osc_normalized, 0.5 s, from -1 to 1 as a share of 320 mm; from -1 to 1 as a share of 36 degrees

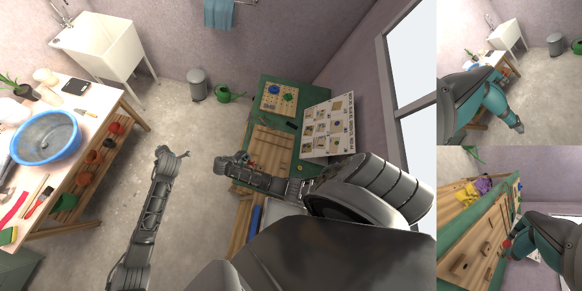R 246 -316 131, -67 -36 -65, 48 -88 -1, 7, tips 15 31 124, 15 61 125, 7 44 64, -10 42 56. L 508 -4 280, 0 0 -100, -100 0 0, 96, tips 15 12 123, 21 -106 124, 4 -106 125, -13 -107 122. Base. Camera 201 -37 971, 27 -24 -93, -67 -74 0

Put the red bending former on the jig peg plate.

[0.000, -0.001, 0.003, 0.000, 0.000, 0.000, 1.00, 0.000, 0.000, 0.000, 0.000, 0.000, 0.000, 0.000, 0.003, -0.004, 0.000, 0.006, -0.002, 0.000, 0.000, 0.000, 0.000, 0.000, 0.000, -1.00, 0.000, 0.000, 0.000, 0.000, 0.000, 0.000, 0.000, 0.000, 0.000, 0.000, 0.000, 0.000, 0.004, -0.004, -0.002]
